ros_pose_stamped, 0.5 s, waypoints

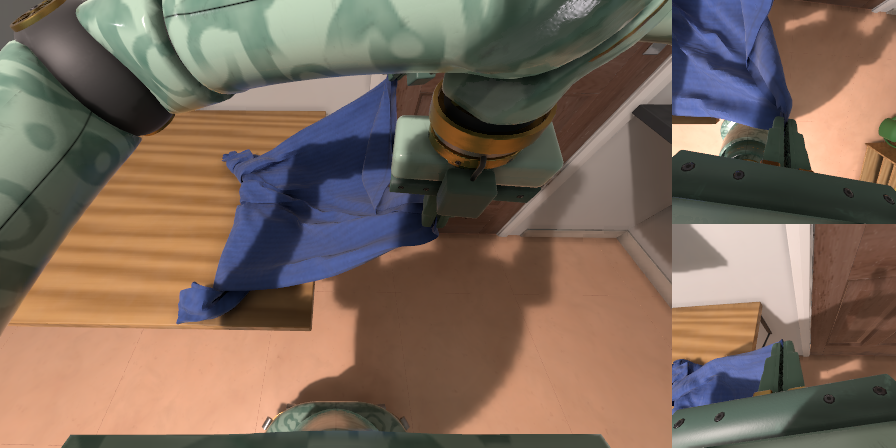R 720 -118 998, 74 15 -65, 20 -98 0, 2. L 383 -117 984, 15 -12 -98, -20 -98 9, 3. Base. Head 0 54. Camera 210 -2 1210, 58 0 -81, 0 -100 0
right_pose: {position: {x: 0.7202, y: -0.1180, z: 0.9976}, orientation: {x: -0.905, y: -0.090, z: -0.414, w: 0.042}}
right_gripper: {position: 0.0020}
left_pose: {position: {x: 0.3828, y: -0.1171, z: 0.9845}, orientation: {x: 0.991, y: -0.097, z: 0.079, w: 0.055}}
left_gripper: {position: 0.0033}
base: {forward: 0.0000, left: 0.0000, turn_left: 0.000}
head: {pan: -0.001, tilt: 0.948}

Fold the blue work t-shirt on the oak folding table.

right_pose: {position: {x: 0.7199, y: -0.1168, z: 0.9981}, orientation: {x: -0.905, y: -0.089, z: -0.415, w: 0.041}}
right_gripper: {position: 0.0000}
left_pose: {position: {x: 0.3824, y: -0.1159, z: 0.9850}, orientation: {x: 0.991, y: -0.097, z: 0.079, w: 0.056}}
left_gripper: {position: 0.0016}
base: {forward: 0.0001, left: -0.0847, turn_left: 0.002}
head: {pan: -0.001, tilt: 0.946}
